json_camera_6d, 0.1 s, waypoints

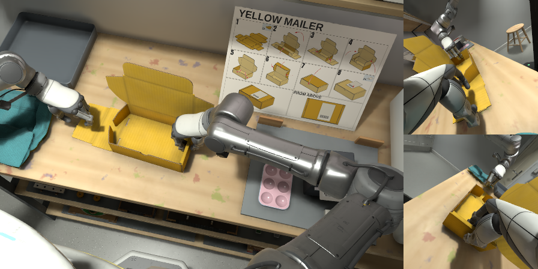R -40 32 1014, -2 44 90, -97 -22 8, 8, tips 16 36 135, 26 60 137, 7 59 136, -11 43 71. L -356 -33 1038, 11 51 85, -97 -15 21, 27, tips 15 -21 122, 17 -81 123, 6 -47 80, -11 -43 72. Base. Camera 969, 2 -44 -90
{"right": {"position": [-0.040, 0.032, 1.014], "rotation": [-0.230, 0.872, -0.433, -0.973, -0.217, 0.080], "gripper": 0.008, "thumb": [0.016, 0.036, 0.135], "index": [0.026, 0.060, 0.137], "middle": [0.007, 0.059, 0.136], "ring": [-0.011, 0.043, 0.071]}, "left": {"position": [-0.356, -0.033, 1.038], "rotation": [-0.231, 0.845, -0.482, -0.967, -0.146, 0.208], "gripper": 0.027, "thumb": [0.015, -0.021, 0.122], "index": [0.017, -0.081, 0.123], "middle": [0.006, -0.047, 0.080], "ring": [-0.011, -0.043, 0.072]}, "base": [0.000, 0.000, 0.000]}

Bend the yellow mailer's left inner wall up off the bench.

{"right": {"position": [-0.036, 0.030, 1.015], "rotation": [-0.210, 0.876, -0.435, -0.977, -0.199, 0.072], "gripper": 0.000, "thumb": [0.020, 0.072, 0.118], "index": [0.022, 0.043, 0.128], "middle": [0.006, 0.044, 0.127], "ring": [-0.011, 0.043, 0.067]}, "left": {"position": [-0.356, -0.032, 1.044], "rotation": [-0.235, 0.844, -0.482, -0.966, -0.149, 0.209], "gripper": 0.027, "thumb": [0.015, -0.021, 0.122], "index": [0.016, -0.081, 0.124], "middle": [0.006, -0.047, 0.081], "ring": [-0.011, -0.043, 0.072]}, "base": [0.000, 0.001, 0.000]}
